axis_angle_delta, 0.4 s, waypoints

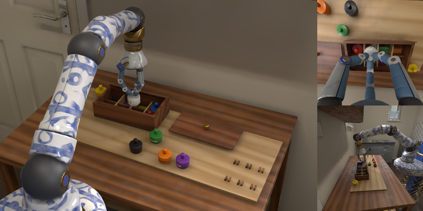R 612 64 139, -20 -5 -98, 46 87 -14, 8, tips 0 -12 146, 11 7 146, -10 6 145. Base. Camera -532 -594 1050, 72 36 -60, 43 -90 -2

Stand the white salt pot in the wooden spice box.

position: -0.2 -0.1 -1.7; rotation: 0.77 0.64 0.03 0.5; gripper: 0.0; thumb: 0.0 0.8 -0.4; index: -1.2 -0.8 -0.7; middle: 0.8 -0.4 -0.5
base: 0.0 0.0 0.0
